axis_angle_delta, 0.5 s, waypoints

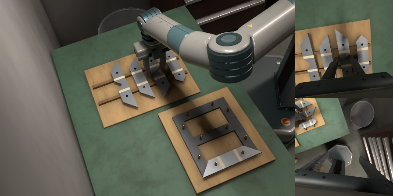R 361 -35 293, 0 0 -100, 0 -100 0, 128. L 573 336 35, 0 0 -100, -88 -47 0, 48. Base. Camera 448 1058 998, 12 -52 -84, -99 -12 -7

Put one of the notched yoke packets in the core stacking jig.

right position: 0.0 0.0 0.0; rotation: 0.83 -0.56 0.10 0.1
left position: 0.1 0.0 -0.1; rotation: -0.26 -0.92 0.30 0.3; gripper: 2.3
base: 0.0 0.0 0.0
